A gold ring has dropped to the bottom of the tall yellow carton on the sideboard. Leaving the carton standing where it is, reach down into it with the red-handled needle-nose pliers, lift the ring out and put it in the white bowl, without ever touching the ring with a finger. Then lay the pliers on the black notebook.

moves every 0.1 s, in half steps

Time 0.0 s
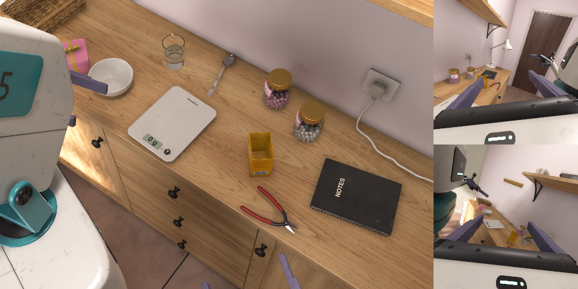C559 R514694304474507596593475527128e478735215 L436699394594507467472463412128e349739361

hold
R500504500 L500504500
R500516500e500516500 L500516500e500516500
R500532500e502534499 L500532500e501534502
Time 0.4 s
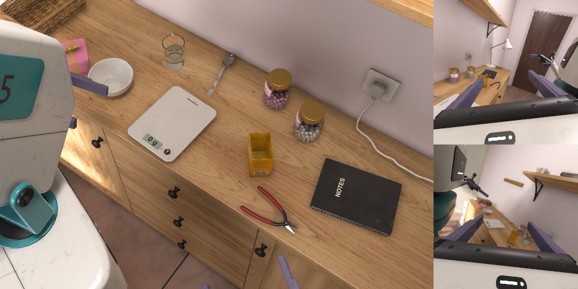C559 R514697304474507596593475527128e478737215 L436702394594507467472463412128e349740361

R500544500e500544500 L500544500e499542498
R500552500e494544502 L500552500e502544493
R500550500e494544502 L500550500e502542493
R500542500e500540500 L500540500e500540500
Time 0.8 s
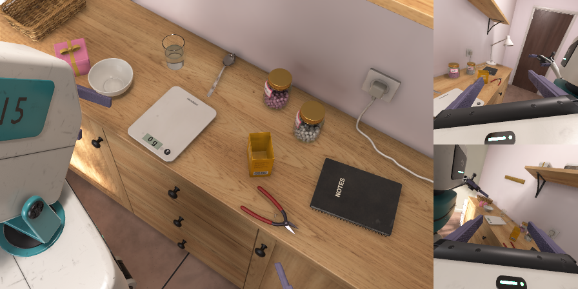C559 R514708304474507596593475527128e477747215 L436713394594507467471463412128e349750360

R500538500e502540499 L500538500e499540502
R500540500e502540499 L500540500e501540502
R500538500e502540499 L500540500e501540502
R500536500e504538499 L500536500e499540504
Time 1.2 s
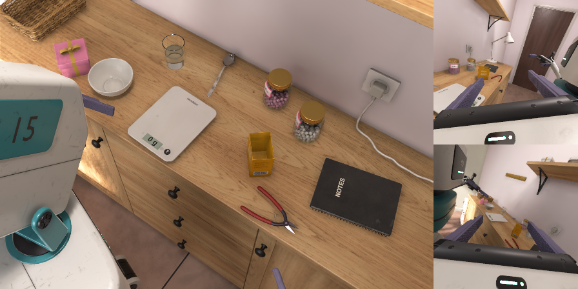C559 R514716304474507596593475527128e477756215 L436722394594507467472463412128e349759360

R500526500e510536497 L500526500e497538511
R500512500 L500512500
hold
hold
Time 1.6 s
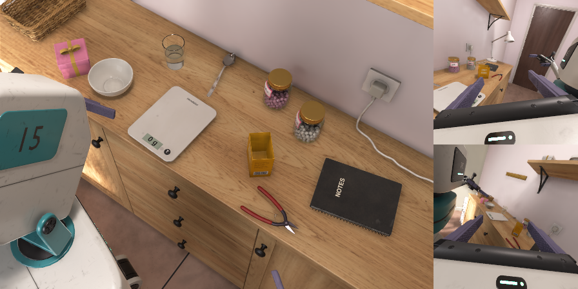C559 R514719304474507596593474527128e478760215 L436724394594507467471463412128e349764361

hold
hold
L509504502503500503500
L519508501508502506500
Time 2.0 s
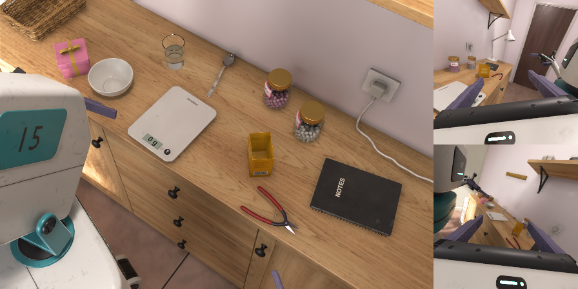C559 R514719304474507596593475527128e478760215 L438725394594509467472464411128e349764362

L537512500514504513500
L556518499519506517460
L573520492522506521500
L583522485525508522500
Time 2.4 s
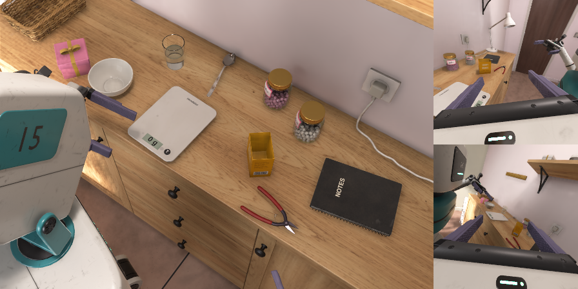C559 R514719304474507596593475527128e478760215 L451729393589527464471474408124e348761377

L590522479525510522500
L593520474524508520500
L582518473521508517500
L572514474516508514500
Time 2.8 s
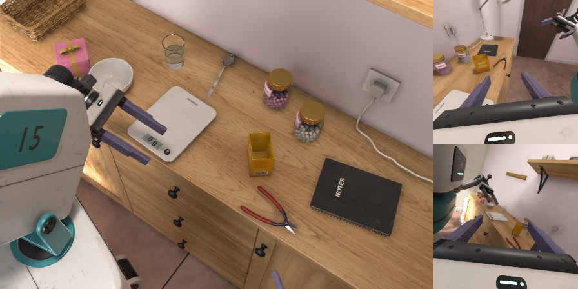C559 R514719304474507596593475527128e478760215 L470733388581546464467485407088e353747405

L566514477514506513500
L561514479511504511500e571458570
L557512480511504509500e597506542
L560512477511506509500e620530523
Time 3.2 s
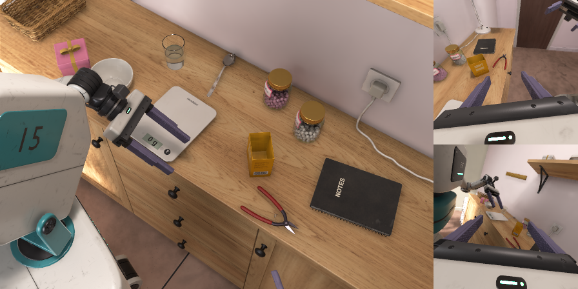C559 R514719304474507596593475527128e478760215 L482736383576556465465490407088e369739422

L573518471514510513500e644524516
L584522464515512517500e656508509
L589524461517512518500
L589526463517512518500
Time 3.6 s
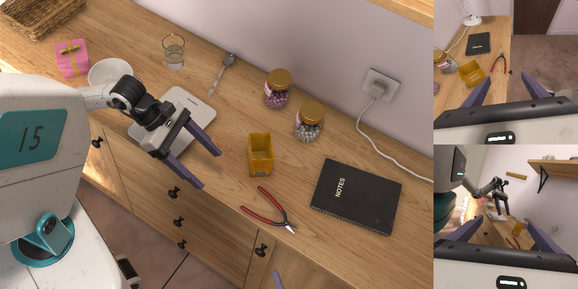C559 R514719304474507596593475527128e478760215 L502741375563570467457497410088e402741424

L587530463516512519500
L586534466515512517500
L583540469515514517500
L581546471516516519500
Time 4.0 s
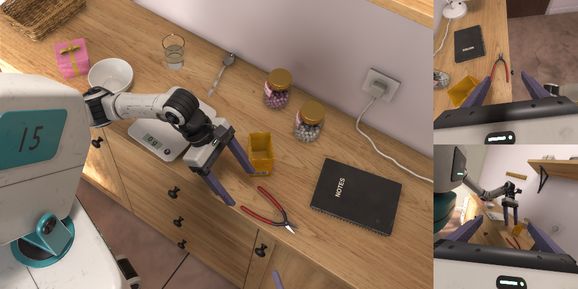C559 R514719304474507596593475527128e478760215 L521750368549582470448500415088e428735418

L575558477516516520500
L565568486514516521500
L544568500511514516500
L523560508509510510500
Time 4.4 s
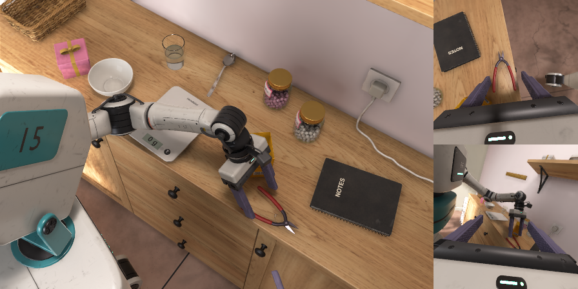C559 R514719304474507596593475527128e478760215 L533764366533591474438500422088e445729408

L509544510506506507500
L505526509
L502514506
L499506502500500500500
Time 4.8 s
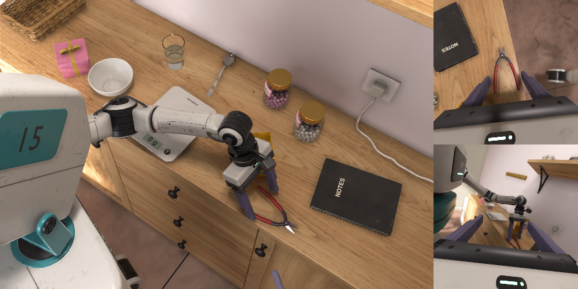C559 R514719304474507596593475527128e478760215 L534769368530592475436500423088e446730407

hold
L500500500
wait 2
L501500502
L499504504
L497506505
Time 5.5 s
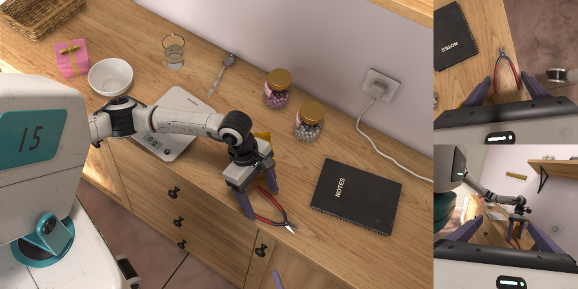C559 R514719304474507596593475527128e478760215 L534770368530592475436500423088e445730407

L499508502
L499510502
L499510502
L501510502
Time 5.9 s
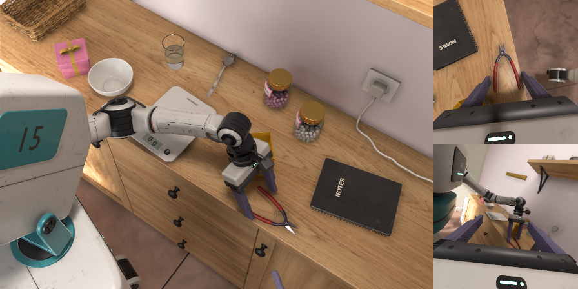C559 R514719304474507596593475527128e478760215 L533772369530592475436500423088e445731407

L501510502
L500510500
L500510500
L500510500
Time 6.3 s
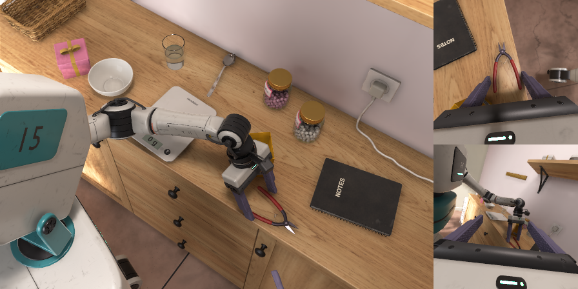C559 R514719304474507596593475527128e478760215 L534774369530592475436500423088e444732407

L500510500e496512495
L498510501
L500510500
L500512500
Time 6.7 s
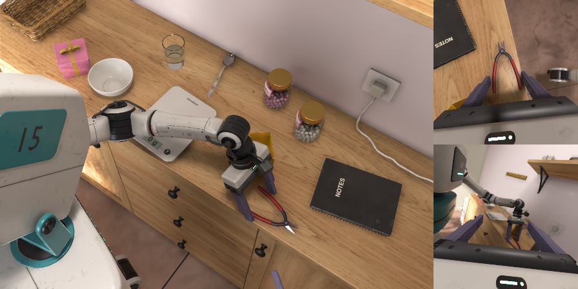C559 R514719304474507596593475527128e478760215 L533775369530592475436500423088e444733406

L500500500500500500500
hold
hold
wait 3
L500500500500500500460
